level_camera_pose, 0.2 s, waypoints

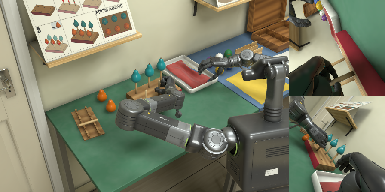R 323 988 1415, -58 82 3, -82 -58 -1, 62, tips 15 8 124, 21 85 125, 4 85 125, -13 86 121, -27 88 109. L 66 999 1336, -74 30 60, -62 4 -79, 2, tips 18 -34 106, 18 -57 108, 7 -44 67, -10 -42 60, -21 -40 55. Base. Camera 1083, 0 62 78, 100 0 0
R581747604442582503418442499062t500500500i500500500m500500500r500500500l500500500 L517750584426530560438504421002t500500500i500500500m500500500r500500500l500500500 B500500500

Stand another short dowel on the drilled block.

R581747604442582503418442500063t500499500 L517751584426530560438504421000t500498499i500503499
